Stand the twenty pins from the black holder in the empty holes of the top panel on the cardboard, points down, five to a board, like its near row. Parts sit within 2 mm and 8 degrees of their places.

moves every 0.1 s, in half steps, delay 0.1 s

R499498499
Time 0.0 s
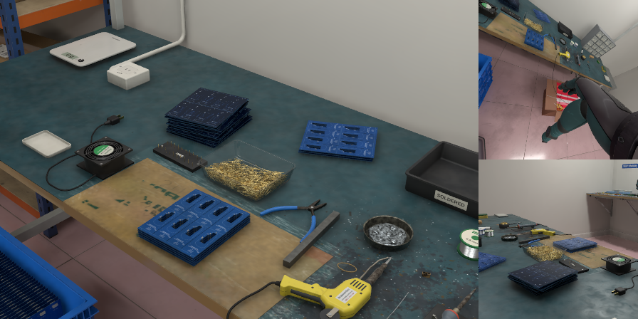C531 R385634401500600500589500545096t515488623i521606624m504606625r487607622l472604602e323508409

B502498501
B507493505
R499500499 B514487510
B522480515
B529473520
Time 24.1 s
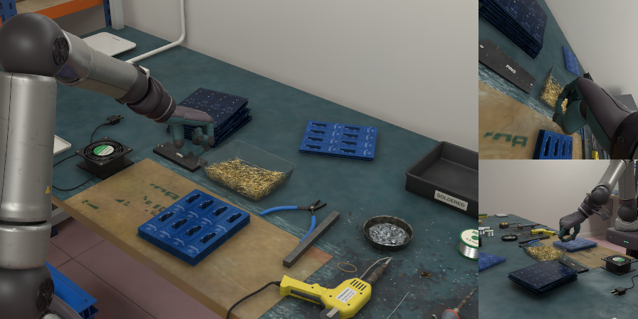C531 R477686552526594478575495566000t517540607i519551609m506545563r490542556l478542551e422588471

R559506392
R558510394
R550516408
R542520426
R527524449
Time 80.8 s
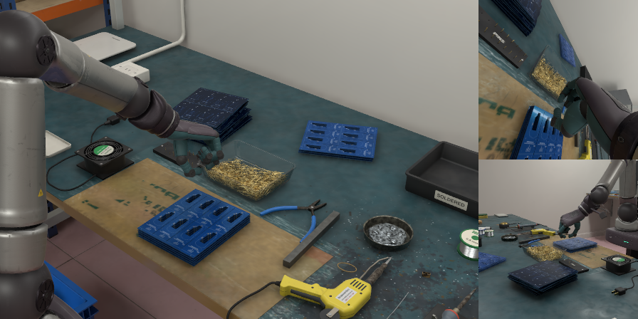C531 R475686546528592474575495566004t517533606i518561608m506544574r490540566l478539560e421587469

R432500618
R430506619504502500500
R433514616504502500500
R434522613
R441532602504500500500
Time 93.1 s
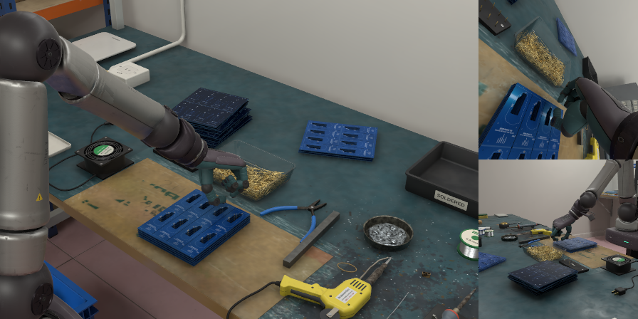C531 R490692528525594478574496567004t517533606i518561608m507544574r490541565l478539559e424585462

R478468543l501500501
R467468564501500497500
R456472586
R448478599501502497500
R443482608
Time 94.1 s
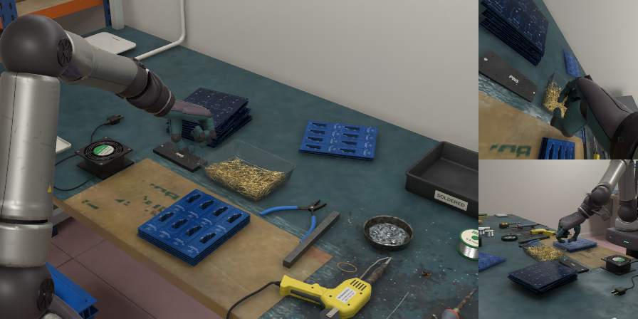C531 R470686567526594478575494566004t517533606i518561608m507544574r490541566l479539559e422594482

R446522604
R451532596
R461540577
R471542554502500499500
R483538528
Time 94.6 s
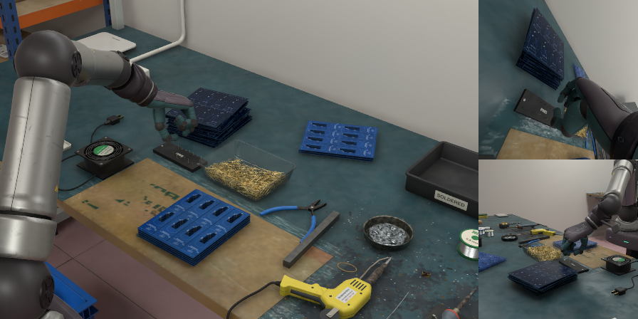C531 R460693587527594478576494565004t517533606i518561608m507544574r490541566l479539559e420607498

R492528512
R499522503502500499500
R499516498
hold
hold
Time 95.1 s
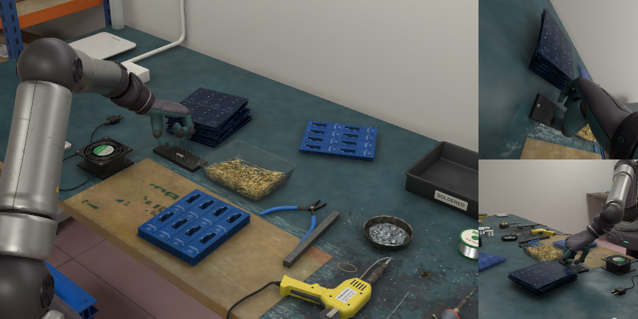C531 R459698588527594478576493565004t517533606i518561608m507544574r490541566l479539559e419610501

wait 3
Rt500504500i500495500
hold
Rt500504500i501495500
Ri501495500
Ri501495500
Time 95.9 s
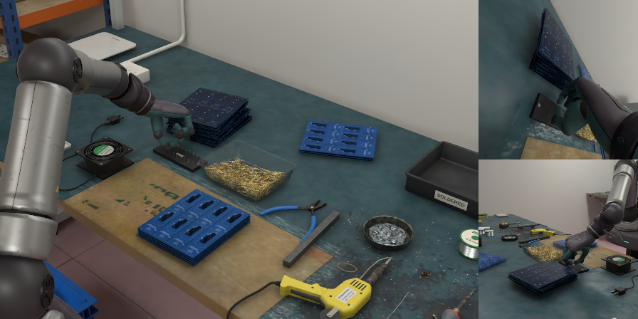C531 R459698588527594478576493565000t518537607i519556608m507544574r490541566l479539559e419610501

Rt500501500i500496500
Rt500503500
Rt500504500
Rt500505500
Rt500504497i501494497
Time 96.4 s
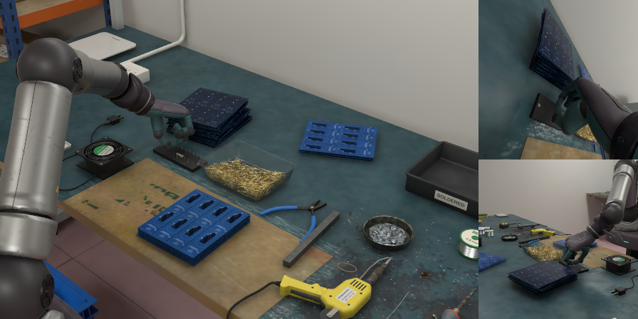C531 R459698588527594478576493565000t517540607i519552609m507544574r490541566l479539559e419610501

Rt501505496i502492495m500500497r500500497l500500497
Rt502513490i503485489
Rt503521484i504480483m500500497r500500497
Ri503480483m500500497r500500497l501500498
R501496497t504522484m500500497l501501498
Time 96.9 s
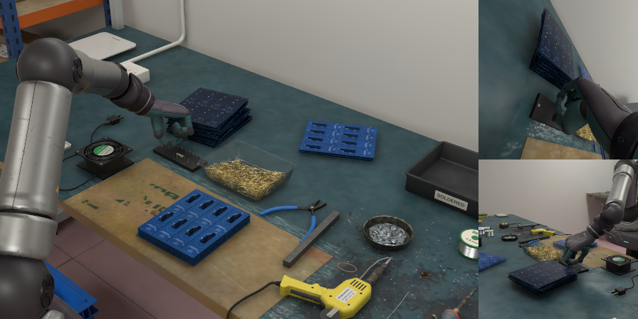C531 R459698588527594478576493565000t517541606i520551608m507544570r490541563l479539556e419610501

R501492497i505479482m500500497r500500497l501501498
R501490497m500500497r500500497l500500498
Rm500500497l500500498
Rm500500497r500501497l500500498
hold
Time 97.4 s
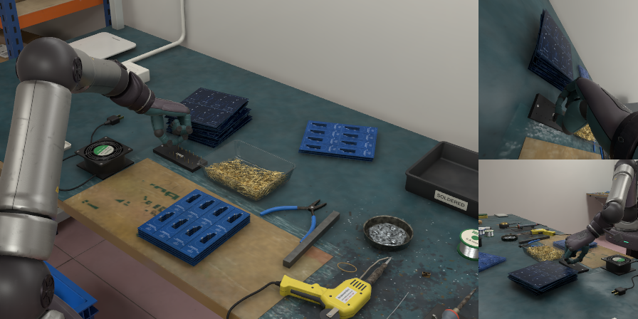C531 R459697588527594478576493565000t517541607i519551609m507544565r490540559l479540553e419609500

Rm500501498l500501499
hold
Rr499501499l500501499
hold
R499496498
R499490498
R500480496
R503470490
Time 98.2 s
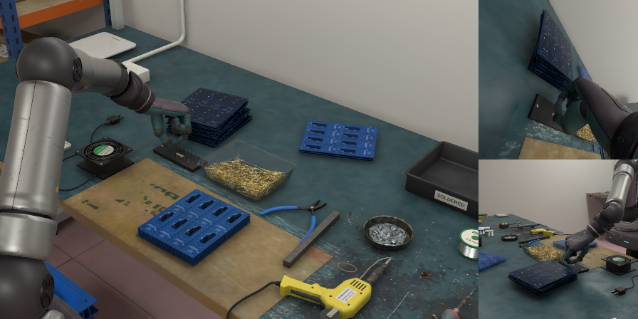C531 R459697589527594478576493565000t517541607i519551609m507545563r490542556l478541551e419609500

R510462475
R519458454
R530456428498500501500
R542460402498498501500
R551468386499498503500
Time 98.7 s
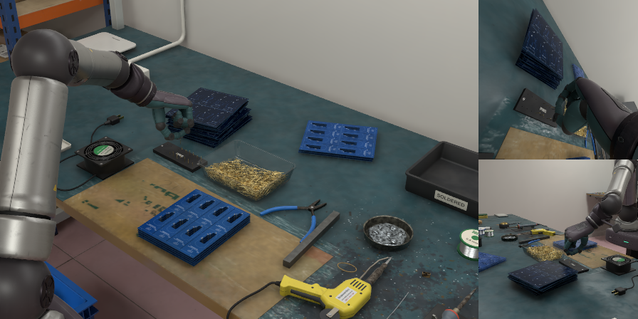C531 R463689580527594478576493565000t517541607i519551609m507545563r490542556l478541551e420600490

R553476377499498503500
R554486374e513448411
R553492375498498501500
R553500375498498501500
R553508375498498501500
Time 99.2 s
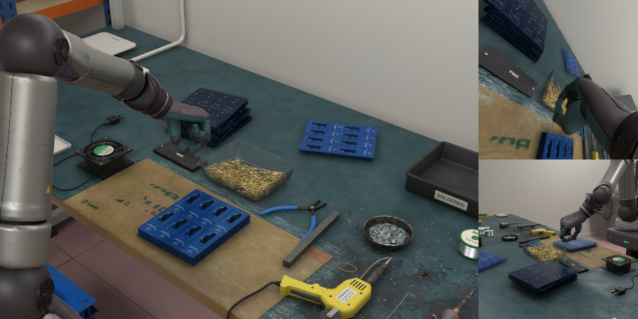C531 R476685551527594478575495566000t517541607i519551609m507545563r490542556l478541551e422588471

R550516384499498503500
R543522400
R531526426499498503500
R520528452
R511522472
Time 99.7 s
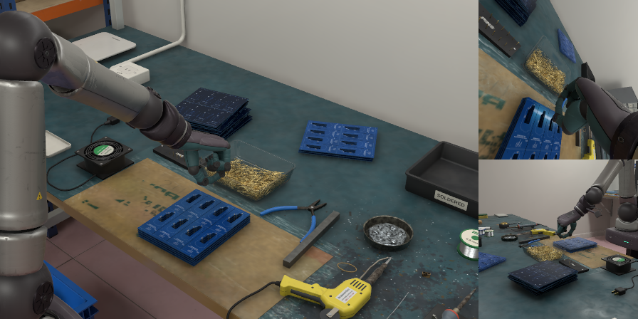C531 R484689532526594477574496567000t517541607i519551609m507545563r490542556l478541551e422585461

R504514488
R500504496
hold
hold
hold
hold
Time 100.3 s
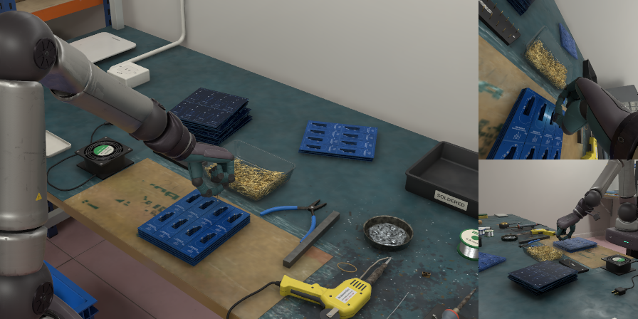C531 R485692530525594477574496568000t517541607i519551609m507545563r490542556l478541551e422585462

hold
R505500492502500499500
R511500485504500500500
R514502480
R514502482504500500500t506522484r500501499
R510502488
R505502492
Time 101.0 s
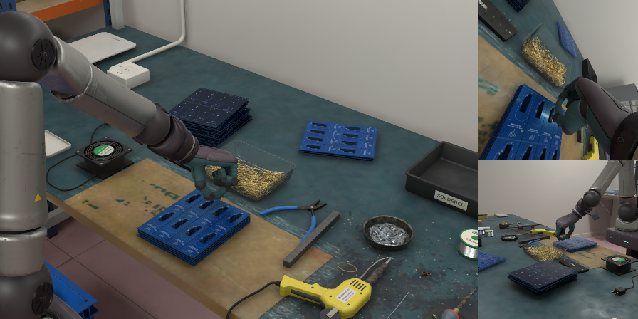C531 R487692528525595479574495568000t517541607i519551609m507545563r490543556l478541551e422584461

hold
R500502496
R501504497
R499504498
R499504498
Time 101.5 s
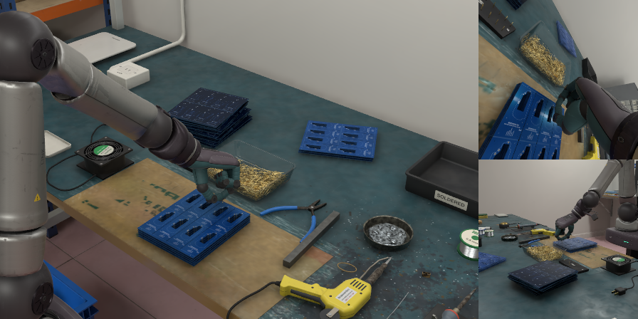C531 R487693527525595480574495568000t517541607i519551609m507545563r490543556l478541551e423585461

hold
hold
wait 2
R499498498
R499494498
hold
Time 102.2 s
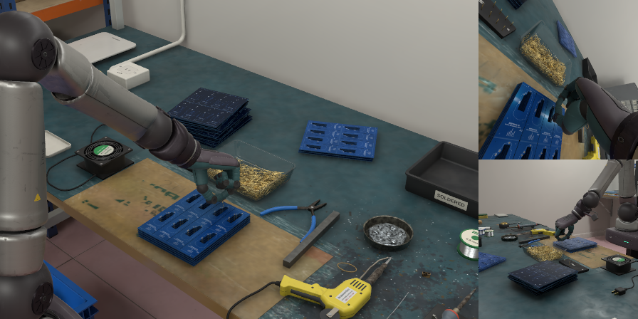C531 R487693527525595480574495567000t517540607i519551609m507545563r490543556l478541551e422585461

R499498498
hold
R499504498
hold
hold
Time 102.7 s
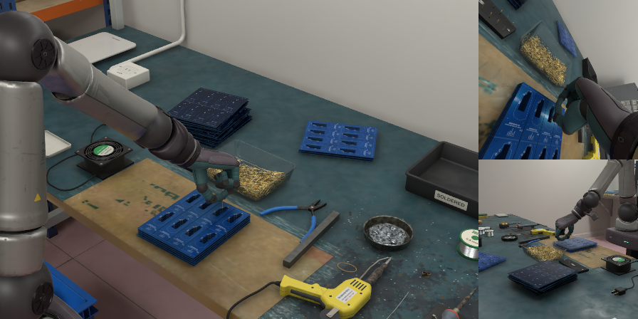C531 R487693527525595480574495567000t517540607i519551609m507545563r490543556l478541551e422585461

hold
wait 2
R499500498
R499502498
R499506498
R501506497
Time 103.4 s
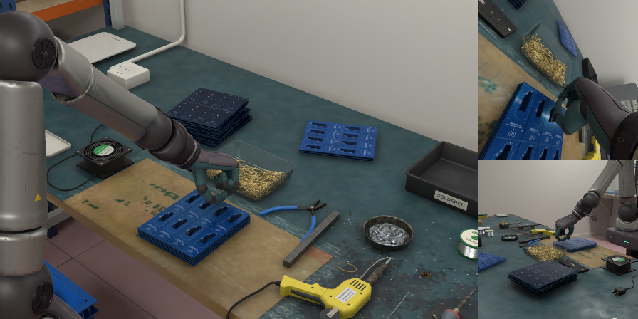C531 R487694527525595480574495567000t517540607i519551609m507545563r490543556l478541551e423585462

hold
hold
R499500498
hold
hold
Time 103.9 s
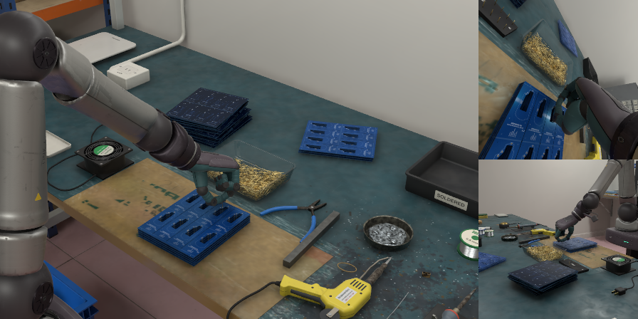C531 R487695527525595480574495567000t517540607i519551609m507545563r490543556l478541551e423585462

hold
hold
Rt505518488i504483486
Rt502507496i501493495
Rt500499500i500501500
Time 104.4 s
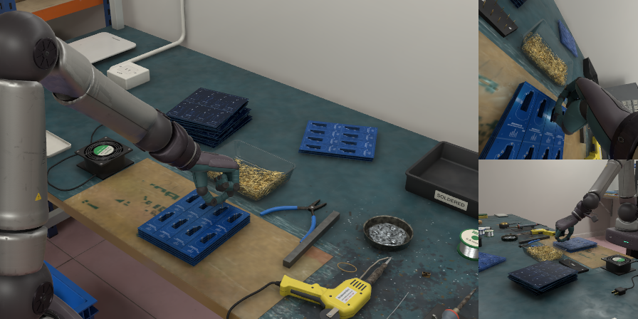C531 R487695527525595480574495567000t517540607i519551609m507545563r490543556l478541551e423585462

Rt500497500i500503501
Rt500495500i500505501
Rt500492500i499510500m500499504r500499502l501498502
Rt500495500m500500506r500498506l500498505
Ri499504499m500500506r500499505l501498505
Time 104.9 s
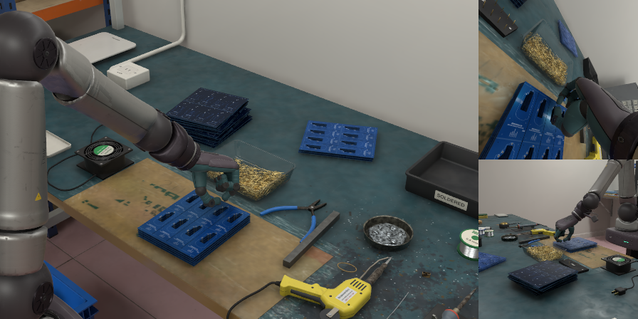C531 R487695527525595480574495567004t517533607i518560609m507544567r490541558l479540553e423585462

Rm499500506r500499503l500499503
R501500497m499499505r500498503l500500502
Rr500498503l500500502
R501494497m500500502r500499503
R499488498l501500502
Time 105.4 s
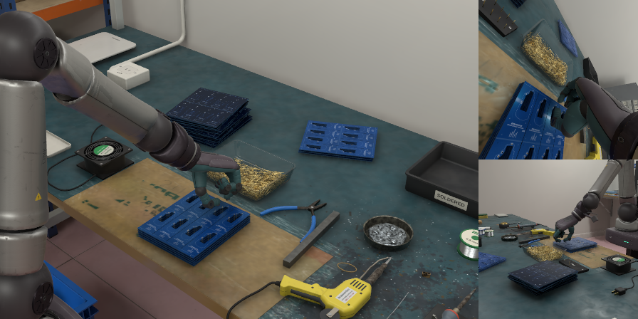C531 R487695527525595480574495567004t517533607i518561608m506543573r490539564l478539558e423585462

R495476504m500500501r500501501
R490470512r500501501
R477464535r500501501l500500501
R465464559500502500500
R451468583
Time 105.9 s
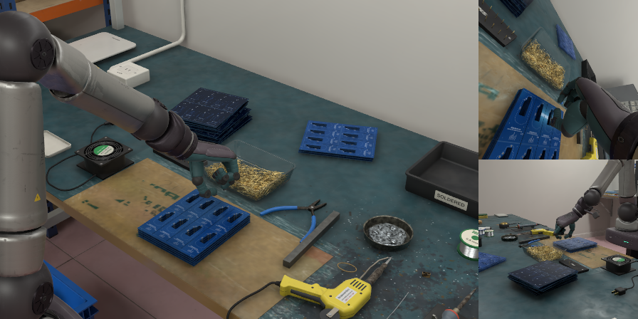C531 R484689533525595480574495567004t517533607i518561608m506543574r490540566l479539559e422584461

R439476603499502498500
R432484614499502498500
R430490619
R430496619501502497500
R429504617501502497500
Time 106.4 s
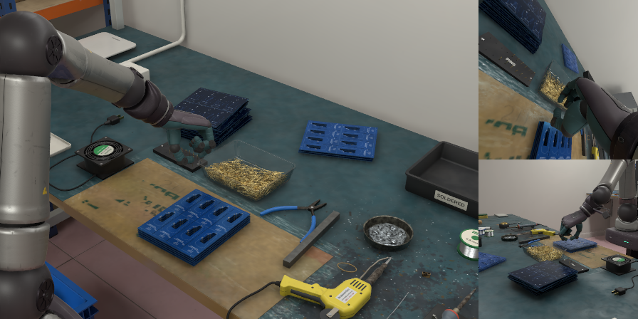C531 R470685557526594479575494566004t517533607i518561608m506543574r490540566l479539560e421590475

R431516615
R434526611500502500500
R444538594500502500500e491560583
R455544573e493556571
R474542544501502497500e495542549
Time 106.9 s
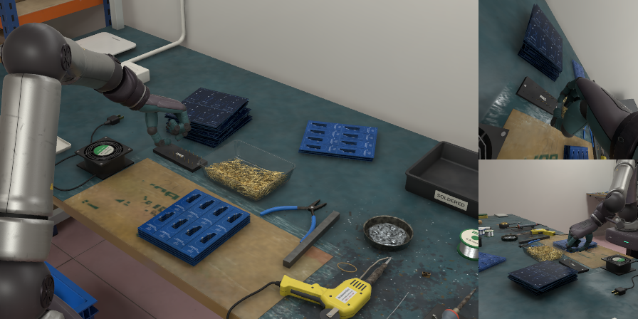C531 R456693581526594478576494565004t517533607i518561608m506543574r490540566l479539560e419602493

R487536522
R494528507
R498520501
hold
R501504497
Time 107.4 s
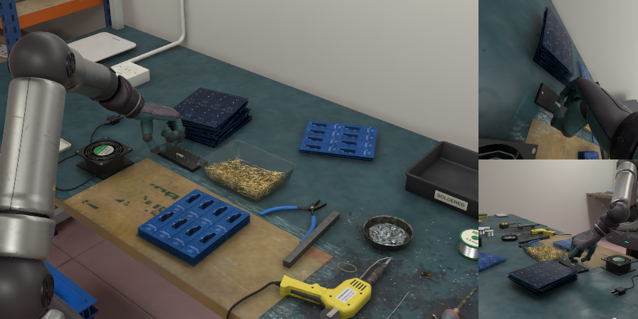C531 R455698583527594478576493564004t517533607i518561608m506543574r490540566l479539560e418606498

R501500497
hold
hold
Rt501505500i501494500
hold
Ri500494499
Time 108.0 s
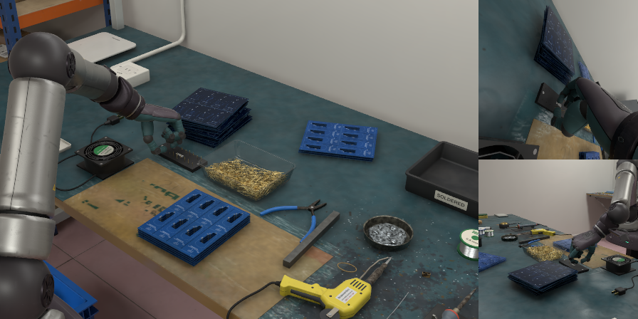C531 R455698583527594478576493564000t518536607i519557609m506543574r490540566l479539560e418606498

Ri501494499
hold
Rt499501500
Rt500504500
hold
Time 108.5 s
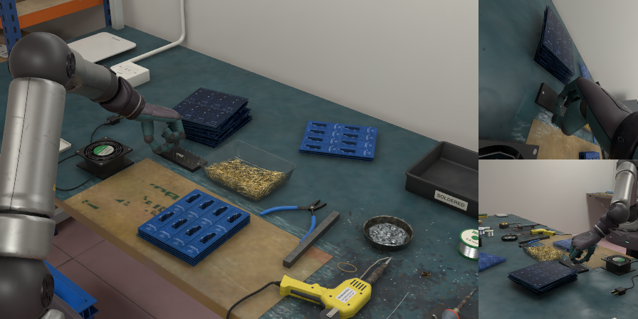C531 R455698583527594478576493564000t518539607i520552608m506543574r490540566l479539560e418606498

Rt500500499
Rt501508495i501492495m500500499r500500499l500500499
Rt502516489i503485489m500500497r500500497l501500497
Rt503522484i504480483
Rm500500497r500500497l501501497
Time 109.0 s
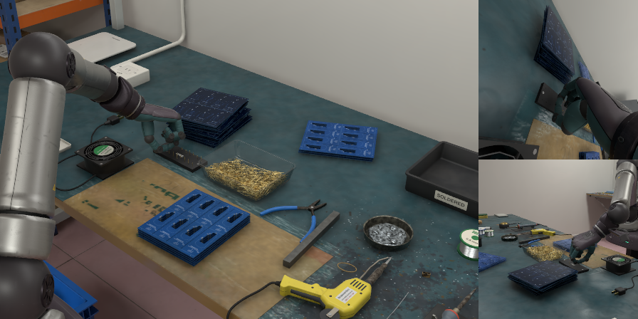C531 R455698583527594478576493564000t517540607i520551608m506543572r490540563l479539557e418606498

R499494498m500500497r500500497l501500497
R501490497m500500497l500500498
Rm500500497r500500497l500500498
R501494497
Rm500500497r500501497l500501498
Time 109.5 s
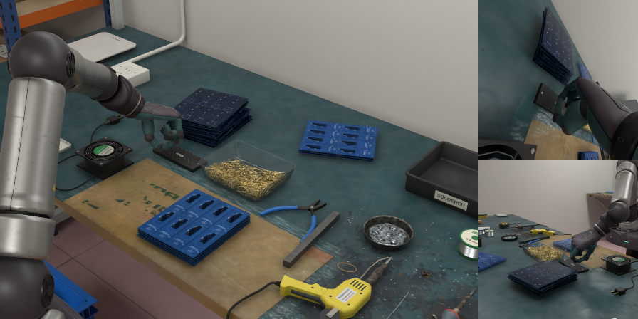C531 R455697583527594478576493564000t517540607i519551608m506544567r490540559l479540553e418606497

hold
Rm500500497l500501498
Rm500501498r499501499
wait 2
R499492498t504522484m500501499r500501499l500501499
R501486497
R503476492
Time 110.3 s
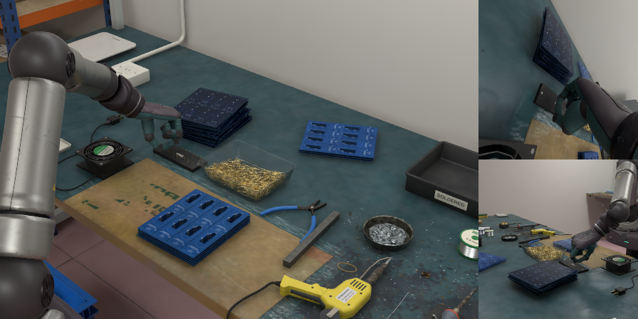C531 R455697583527594478576493564000t517540607i519551608m506545563r490542556l478541551e418605497

R507470484
R517464466
R529462446499498503500
R544462421
R554466402
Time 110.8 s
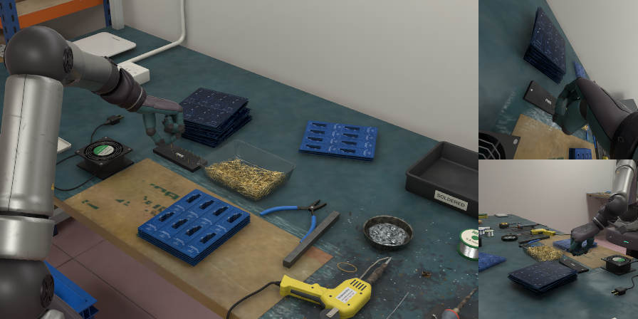C531 R458690577527594478576493565000t517540607i519551608m506545563r490542556l478542551e419598489

R561474391
R561482386498498501500
R563488386
R565494385499498503500
R563500386499498503500
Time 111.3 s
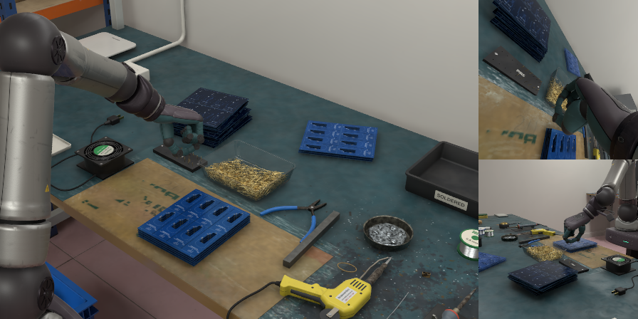C531 R471686554527594478575495566000t517540607i519551608m506545563r490542556l478542551e421588471

R562508388
R554514402498498501500
R544522419
R529524446
R517526466
